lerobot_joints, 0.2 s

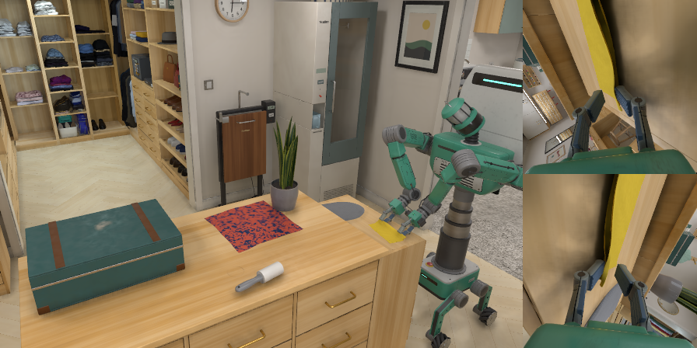R joints 115 -6 30 124 -146 -73 70, 485 -121 359, 81 -7 -58, 58 -5 82, 20. L joints 113 -12 36 115 -145 -68 61, 496 20 358, 81 -7 -58, -57 5 -82, 20. Torso joints 242. Base. Camera 1990 1222 1465, -45 -80 -40, -87 49 0
{"right_j1.pos": 115.0, "right_j2.pos": -6.4, "right_j3.pos": 29.5, "right_j4.pos": 124.1, "right_j5.pos": -146.1, "right_j6.pos": -72.6, "right_j7.pos": 70.5, "right_grip.pos": 17, "left_j1.pos": 112.9, "left_j2.pos": -12.1, "left_j3.pos": 35.8, "left_j4.pos": 115.0, "left_j5.pos": -145.5, "left_j6.pos": -68.0, "left_j7.pos": 61.3, "left_grip.pos": 18, "t1.pos": 242.1, "forward.pos": 0.0, "left.pos": 0.0, "turn_left.pos": 0.0}

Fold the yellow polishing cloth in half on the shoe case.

{"right_j1.pos": 115.6, "right_j2.pos": -6.2, "right_j3.pos": 29.7, "right_j4.pos": 124.4, "right_j5.pos": -145.9, "right_j6.pos": -72.2, "right_j7.pos": 70.2, "right_grip.pos": 17, "left_j1.pos": 113.4, "left_j2.pos": -12.0, "left_j3.pos": 36.1, "left_j4.pos": 115.2, "left_j5.pos": -145.1, "left_j6.pos": -67.8, "left_j7.pos": 61.1, "left_grip.pos": 17, "t1.pos": 242.1, "forward.pos": 0.0, "left.pos": 0.2, "turn_left.pos": 0.0}
